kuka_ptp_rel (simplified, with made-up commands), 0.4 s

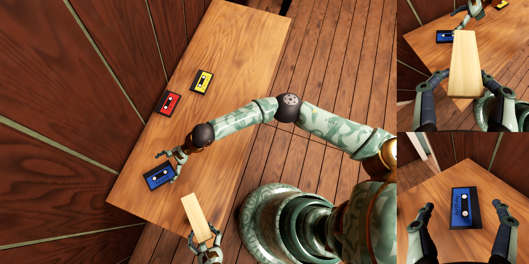R joints 91 21 -84 68 92 -33 77, 606 38 67, 49 67 -56, 80 -59 0, 80, tips 0 -46 96, 0 45 97. L joints 101 75 -83 126 -92 46 -81, 437 153 138, 54 -54 -64, -70 -71 0, 33, tips 0 25 96, 0 -19 96. Torso joints 205. Camera 448 114 730, 15 -32 -93, -93 -38 -2

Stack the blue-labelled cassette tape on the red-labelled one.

R: PTP_REL {A1 -5.04, A2 -5.66, A3 1.83, A4 -9.27, A5 1.62, A6 2.45, A7 -7.32}
R: GRIP(80.1)
L: PTP_REL {A1 0.00, A2 0.13, A3 0.04, A4 -0.03, A5 0.19, A6 0.02, A7 -0.21}
L: GRIP(18.8)
